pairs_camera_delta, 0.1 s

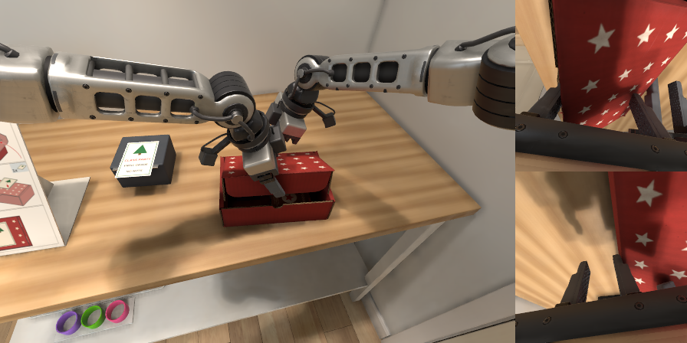R 30 -62 615, -38 59 71, 9 79 -61, 34. L 37 1 513, 36 48 80, -9 -83 55, 86. Base. Head -5 48. Camera 485, 0 -67 -74

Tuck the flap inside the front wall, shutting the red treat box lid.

R: position x=+0 y=+0 z=+0 rotation rx=-0.2 ry=-0.1 rz=+0.0 grip=+1 | L: position x=+0 y=+7 z=+2 rotation rx=-3.0 ry=+0.2 rz=-0.1 grip=-1 | base forward=+0 left=+0 turn_left=+0.0
